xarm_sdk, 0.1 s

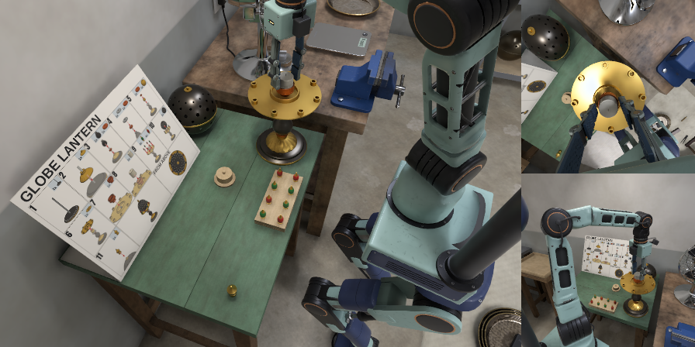R 426 -85 259, 0 0 -100, -45 -90 0, 49. Camera 136 575 799, 29 -54 -79, -88 -48 0
arm.set_servo_cartesian([425.8, -85.0, 258.6, -179.9, -0.1, -26.5])
arm.set_gripper_position(304)

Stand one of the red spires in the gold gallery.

arm.set_servo_cartesian([406.1, -74.7, 261.2, -179.7, -0.1, -26.7])
